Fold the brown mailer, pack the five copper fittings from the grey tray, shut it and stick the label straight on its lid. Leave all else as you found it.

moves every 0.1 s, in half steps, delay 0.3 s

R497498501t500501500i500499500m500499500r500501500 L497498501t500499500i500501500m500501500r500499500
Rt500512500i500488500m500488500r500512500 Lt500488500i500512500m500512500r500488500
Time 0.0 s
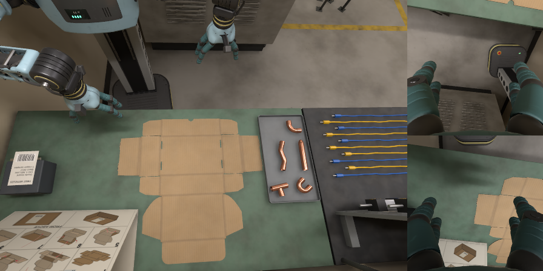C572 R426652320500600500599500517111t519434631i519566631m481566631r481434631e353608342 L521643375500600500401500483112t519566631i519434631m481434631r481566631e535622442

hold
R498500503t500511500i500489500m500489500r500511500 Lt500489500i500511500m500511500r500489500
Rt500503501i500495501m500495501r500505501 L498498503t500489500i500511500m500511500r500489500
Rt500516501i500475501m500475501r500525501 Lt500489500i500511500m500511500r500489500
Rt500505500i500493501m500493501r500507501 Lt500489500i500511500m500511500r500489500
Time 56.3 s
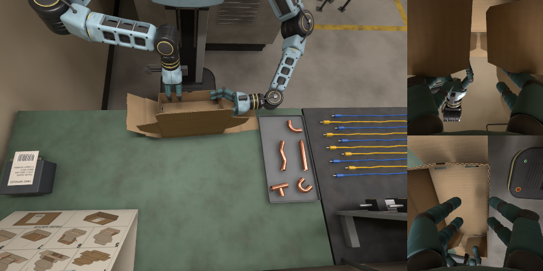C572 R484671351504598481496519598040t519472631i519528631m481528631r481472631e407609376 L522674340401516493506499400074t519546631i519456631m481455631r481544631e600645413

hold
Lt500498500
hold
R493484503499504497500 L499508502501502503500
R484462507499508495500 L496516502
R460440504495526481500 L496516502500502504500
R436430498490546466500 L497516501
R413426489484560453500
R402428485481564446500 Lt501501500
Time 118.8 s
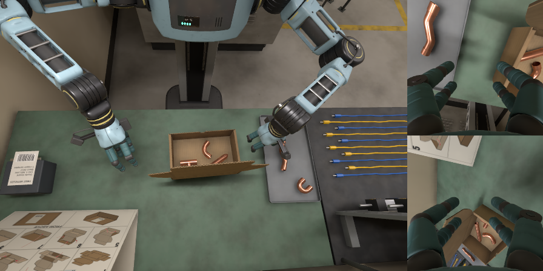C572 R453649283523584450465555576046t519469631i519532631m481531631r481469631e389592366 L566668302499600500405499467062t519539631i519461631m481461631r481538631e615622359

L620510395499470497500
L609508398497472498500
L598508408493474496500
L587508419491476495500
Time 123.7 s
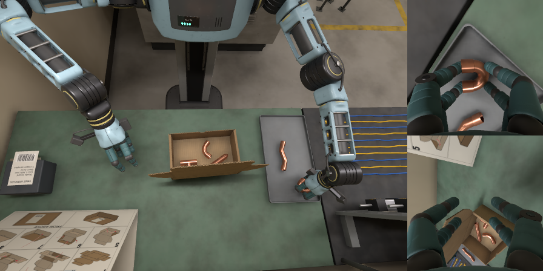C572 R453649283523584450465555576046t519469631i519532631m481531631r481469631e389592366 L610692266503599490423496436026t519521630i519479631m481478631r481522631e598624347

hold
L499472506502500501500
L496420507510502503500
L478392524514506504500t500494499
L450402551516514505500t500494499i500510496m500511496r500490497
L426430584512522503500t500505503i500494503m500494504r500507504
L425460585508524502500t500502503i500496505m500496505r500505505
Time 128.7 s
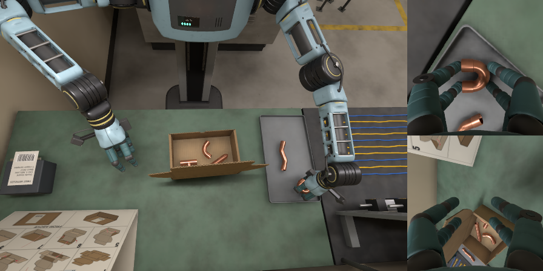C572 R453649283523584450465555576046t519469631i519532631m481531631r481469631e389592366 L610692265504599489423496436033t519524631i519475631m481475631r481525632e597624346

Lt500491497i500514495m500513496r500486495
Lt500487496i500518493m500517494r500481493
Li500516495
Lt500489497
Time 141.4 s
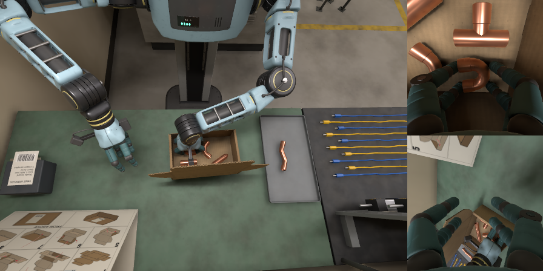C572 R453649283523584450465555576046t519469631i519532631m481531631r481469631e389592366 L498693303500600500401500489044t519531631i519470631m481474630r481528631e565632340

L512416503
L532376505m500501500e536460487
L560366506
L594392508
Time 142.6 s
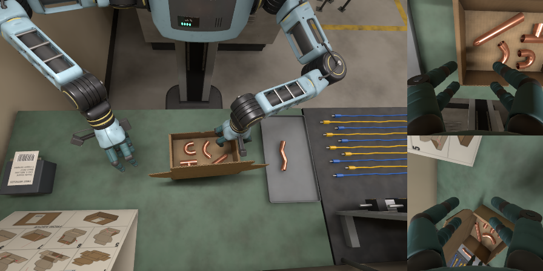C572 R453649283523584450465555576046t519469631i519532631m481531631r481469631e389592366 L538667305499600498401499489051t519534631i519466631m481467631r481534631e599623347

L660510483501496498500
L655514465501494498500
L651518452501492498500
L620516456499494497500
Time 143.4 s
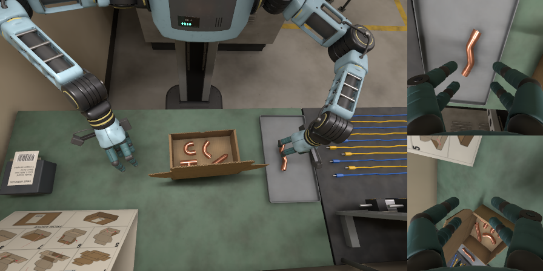C572 R453649283523584450465555576046t519469631i519532631m481531631r481469631e389592366 L592671297499600500401499483051t519534631i519466631m481467631r481534631e622619368

L499498502
hold
hold
L497498501
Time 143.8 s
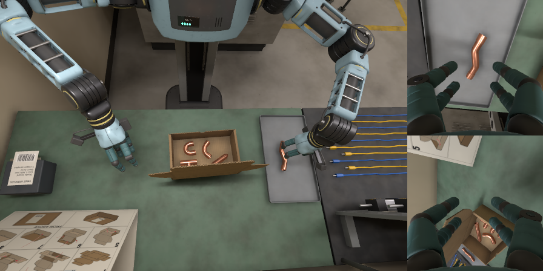C572 R453649283523584450465555576046t519469631i519532631m481531631r481469631e389592366 L594671296500600499401500483051t519534631i519466631m481467631r481534631e622619368

hold
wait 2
L500532504494500499500t500495500i500505500m500505500r500495500
L501566505488500497500
L500588507485500498500t500495500i500505500m500505500r500495500
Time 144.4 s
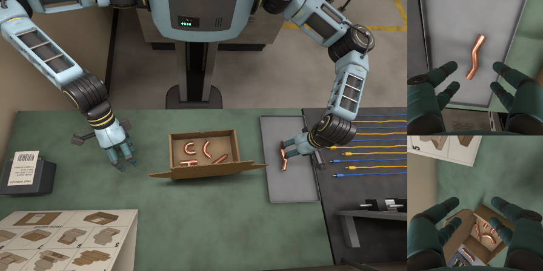C572 R453649283523584450465555576046t519469631i519532631m481531631r481469631e389592366 L593671296500600499401500483051t519534631i519466631m481467631r481534631e622619368

L501588505i500504500m500504500r500496500
L500576504493500500500t500494499i500509498m500509498r500490498
L499558502t500499500i500501500m500501500r500499500
L501534503t500501500m500499500
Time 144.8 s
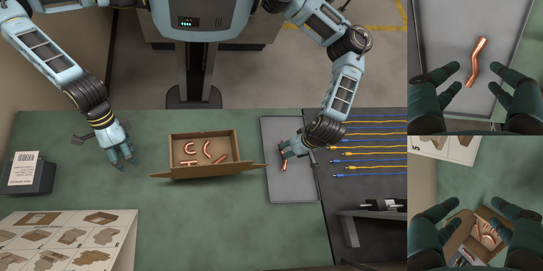C572 R453649283523584450465555576046t519469631i519532631m481531631r481469631e389592366 L593681296501600494401500483043t519529631i519470631m481471631r481530631e623621370

L501514503498500499500
hold
hold
Lr500502500
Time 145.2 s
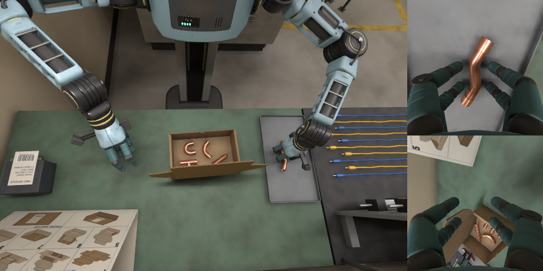C572 R453649283523584450465555576046t519469631i519532631m481531631r481469631e389592366 L594692297501600492401500483037t519527631i519474631m481474631r481526631e623625371

Lt500496500i500505500m500505500r500495500
hold
Lt500496500
Lt500496500i500505500m500504500r500495500
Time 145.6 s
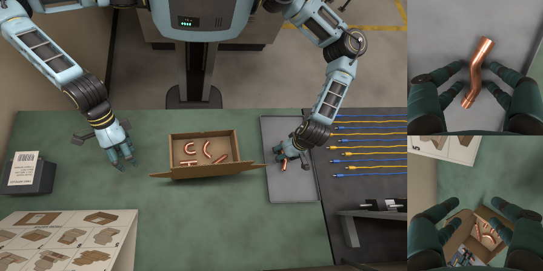C572 R453649283523584450465555576046t519469631i519532631m481531631r481469631e389592366 L594693297502600491401500483040t519528631i519472631m481473631r481527631e623625371

Lt500496500i500505500m500504500r500495500
Lt500496500m500504500r500495500
Lt500496500i500504500m500504500r500495500
Lt500496500i500504500m500504500r500495500
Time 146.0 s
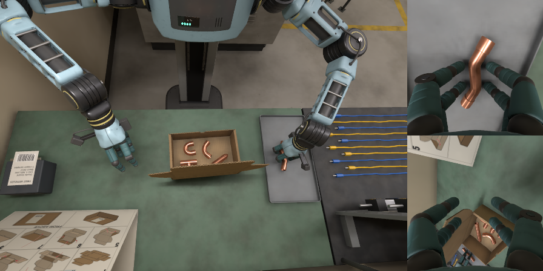C572 R453649283523584450465555576046t519469631i519532631m481531631r481469631e389592366 L594693297501600491401500483028t519523631i519478631m481478631r481522631e623625371

Lt500496500i500504500m500504500r500495500
Lt500496500i500505500m500504500r500495500
Lt500496500i500499500m500502500r500500499
Lt500498499i500506498m500505498r500494498
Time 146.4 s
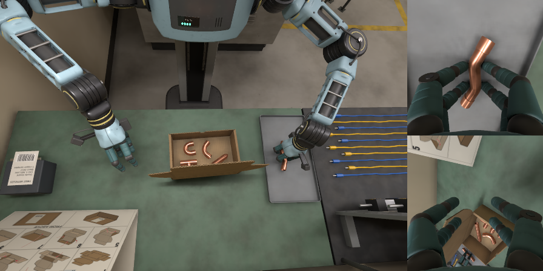C572 R453649283523584450465555576046t519469631i519532631m481531631r481469631e389592366 L594693297502600491401500483019t519518631i519482631m481483631r481517631e623625371

Lt500494497i500512495m500511495r500488495
Lt500493497i500516494m500514494r500485494
Lt500494498i500512496m500510496r500488496
Li500511496
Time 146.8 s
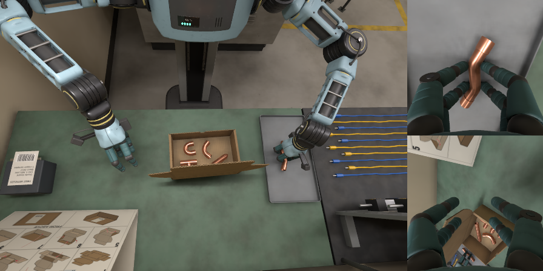C572 R453649283523584450465555576046t519469631i519532631m481531631r481469631e389592366 L594693297502600491401500483017t519516631i519483631m481484631r481516631e623625371

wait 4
L499490502
L495444504500502500500
L486396508503510499500
L454382521505534499500m500510497r500487495
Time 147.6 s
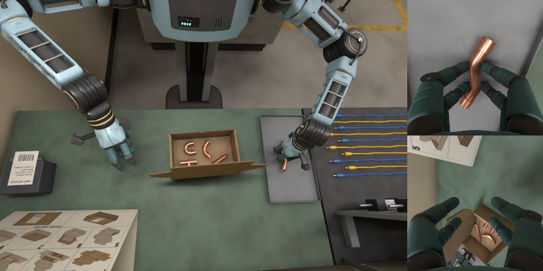C572 R453649283523584450465555576046t519469631i519532631m481531631r481469631e389592366 L594693297502600491401500483015t518516630i519484631m481485630r481515631e623625371

L416400533510560499500t500493498i500513495m500512496r500486494
L383428539511576497500t500492497i500515494m500514495r500484493
L364450534510580499500i500516494m500515494
L353468523507568500500r500484493
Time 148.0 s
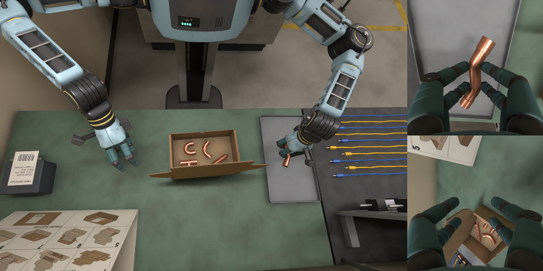C572 R453649283523584450465555576046t519469631i519532631m481531631r481469631e389592366 L589677299501600492400501495015t518515630i519484631m481485630r481515631e624621371

L347480510503554502500
L344488499501538503500
L343492489497528505500
L345494485495522504500
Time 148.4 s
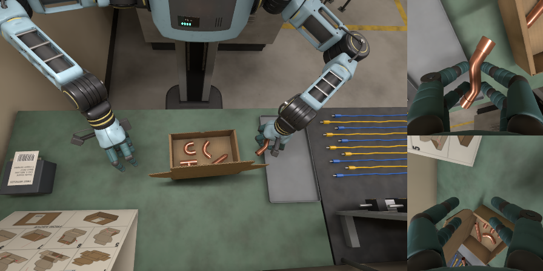C572 R453649283523584450465555576046t519469631i519532631m481531631r481469631e389592366 L565668304500600497408501539014t518515630i519485631m481485630r481515631e618621363

L345498485492520505500
L347506482492518505500
L358522479492518505500
L401560470495512504500
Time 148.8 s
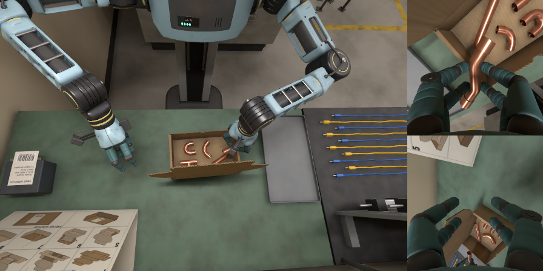C572 R453649283523584450465555576046t519469631i519532631m481531631r481469631e389592366 L536667302498600496417500556014t518515630i519485631m481485630r481515631e602623349

L448596466
L485602475496502502500
L500584488
L504550498
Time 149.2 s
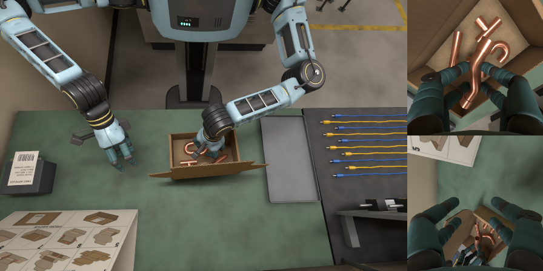C572 R453649283523584450465555576046t519469631i519532631m481531631r481469631e389592366 L513674297496600494422501563014t518515630i519485631m481485630r481515631e583624340

hold
L503504502499500502500
hold
hold
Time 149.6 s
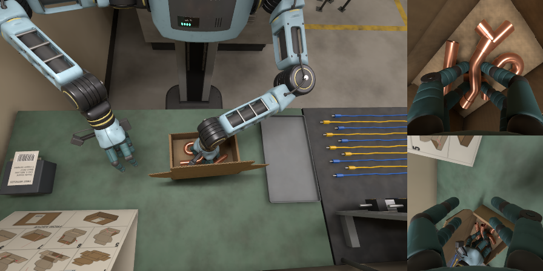C572 R453649283523584450465555576046t519469631i519532631m481531631r481469631e389592366 L512687294495600493423501564014t518515630i519485631m481485630r481515631e578630341

hold
hold
hold
L503500502
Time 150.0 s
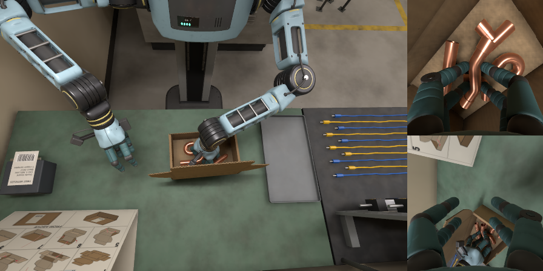C572 R453649283523584450465555576046t519469631i519532631m481531631r481469631e389592366 L512688294495600493423500564014t518515630i519485631m481485630r481515631e579630341

hold
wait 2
Lt500496499i500508497m500507497r500492497
Lt500500501i500501500m500501500r500501500
Lt500502500i500498500m500498500r500502500
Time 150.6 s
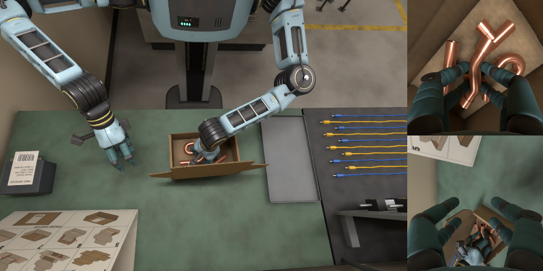C572 R453649283523584450465555576046t519469631i519532631m481531631r481469631e389592366 L513688294495600493423500564014t518515630i519485631m481485630r481515631e579630341

Lt500504500i500496500m500496500r500504500
Lt500511500i500489500m500489500r500511500
Lt500515500i500485500m500485500r500515500
Lt500511500i500488500m500488500r500512500
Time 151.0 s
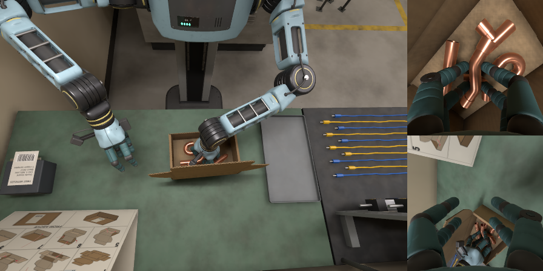C572 R453649283523584450465555576046t519469631i519532631m481531631r481469631e389592366 L513688294495600493423500564017t518516631i519483631m481484631r481517631e579630341

hold
Lm500497500
hold
R503498499 L500472507
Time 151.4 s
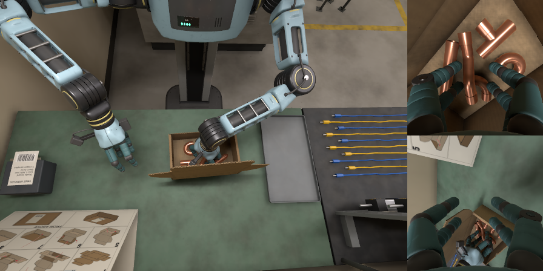C572 R453649283523584450465555576046t519469631i519532631m481531631r481469631e389592366 L513688294495600493423500564043t518530631i519471631m481471631r481529631e579630341

R506498494 L501424514
R506498490 L508392526500490500500
R507498488 L520388536502470501500t500501500
R508498486 L535412538504450500500
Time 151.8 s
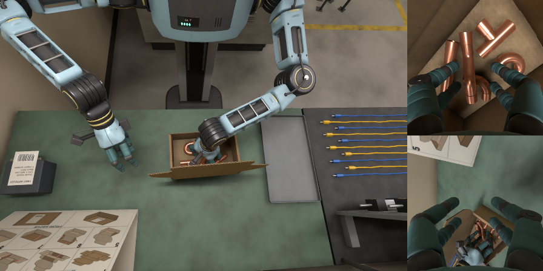C572 R453649283523584450465555576046t519469631i519532631m481531631r481469631e389592366 L513687294495600493423500564046t518531631i519468631m481469631r481532631e579630341

R508498486 L547446534504432500500
R508498486 L556474527504422500500
R508498486 L558488524506418501500
R507498488 L561492523506418501500
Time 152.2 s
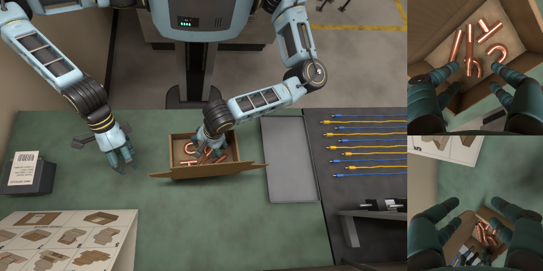C572 R454649280523584451465554576046t519469631i519532631m481531631r481469631e390592364 L515668300495600492414500551047t518531631i519468631m481469631r481532631e585624340

R507498488 L560492525506418501500
R507498488 L560492525504418500500e543496522
R508498486 L559492522504418500500e543488522
R507498485 L559492522506416501500e542490523
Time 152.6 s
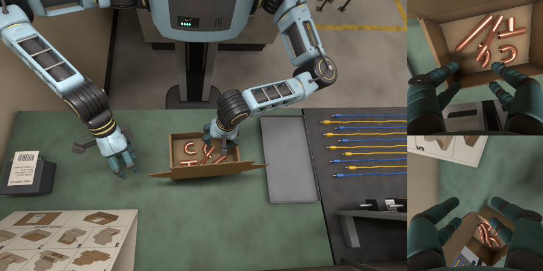C572 R455649277523584451465554576046t519469631i519532631m481531631r481469631e392591361 L525665304497600493400498504047t518532631i519468631m481469631r481532631e593624344

R507498485 L559492522506418501500
R506498487 L560492520503418502500
R507498488 L564490518502418504500
R507498488 L573482507493422507500
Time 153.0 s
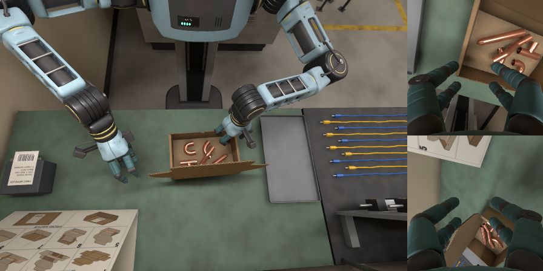C572 R456649274523584451465554576046t519469631i519532631m481531631r481469631e394590359 L536663308499600495411497454047t518532631i519468631m481469631r481532631e601623348

R507498488 L586472489480428514500
R507498488 L595462467464442518500
R507498488 L599452445447460522500
R506500487 L592450425441476520500
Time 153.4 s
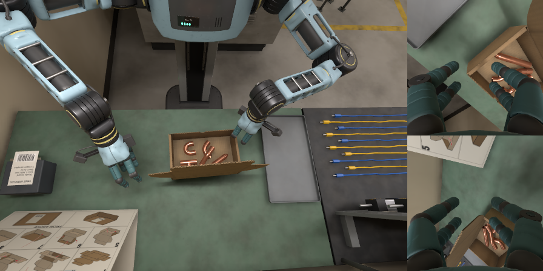C572 R457649272523584451465554576046t519469631i519532631m481531631r481469631e396590357 L547661310499600495445495416047t518532631i519468631m481469631r481532631e610623355

R506500487 L581452409440486517500
R505500484 L558464390455492512500
R505498484 L526480373473496507500
R503498488 L502492389
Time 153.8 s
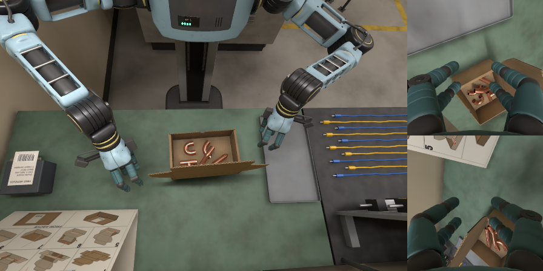C572 R458649269523584451465554576046t519469631i519532631m481531631r481469631e397590355 L564654300491594466474465410047t518532631i519468631m481469631r481532631e624619370

R501500494 L491498434
L493498477
hold
hold
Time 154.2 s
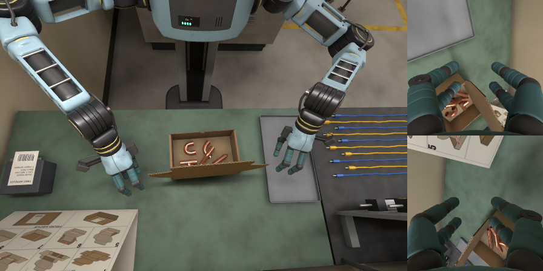C572 R459649266523584451465554576046t519469631i519532631m481531631r481469631e399590353 L571649279487584448480446418047t518532631i519468631m481469631r481532631e622620368

hold
hold
hold
R497500501 L497500501
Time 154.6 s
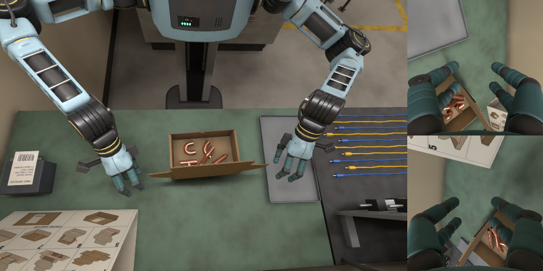C572 R459649266523584450465555576046t519469631i519532631m481531631r481469631e399590352 L571649276487584447480446418047t518532631i519468631m481469631r481532631e621621366

L497500501
hold
hold
hold
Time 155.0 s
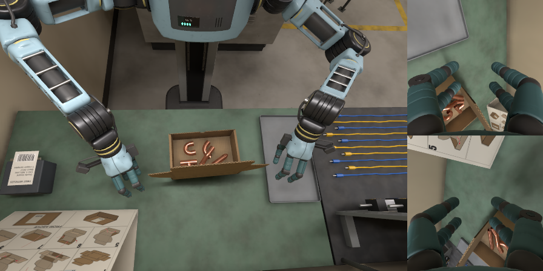C572 R459649266523584450465555576046t519469631i519532631m481531631r481469631e400590352 L570649276487584447480446418047t518532631i519468631m481469631r481532631e620621366

R518494459500492500500t500489500i500511500m500511500r500489500 L490492459500508500500t500510500i500490500m500489500r500510500
R532490424500486500500 L481488420500514500500
R542490427500484500500i500509500 L472490422500516500500
R541494459500488500500 L467494454498512499500
